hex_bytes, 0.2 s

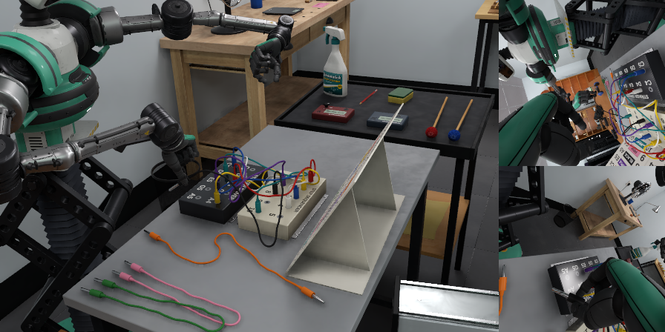R -195 587 1096, 22 97 6, -14 -3 99, 1, tips 16 35 124, 16 59 126, 7 45 63, -10 43 56, -22 42 51. L 26 476 1451, 24 43 -87, 96 1 27, 8, tips 15 -30 124, 15 -63 125, 6 -43 74, -10 -40 66, -22 -39 59. Base. Camera 1550, -3 46 89, 100 7 0

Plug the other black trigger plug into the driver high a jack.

7A391F812815658857FFF800800800800800800800800800800800800800800800800800800800800800E94800800800800800800800800800800800800800800800800800800
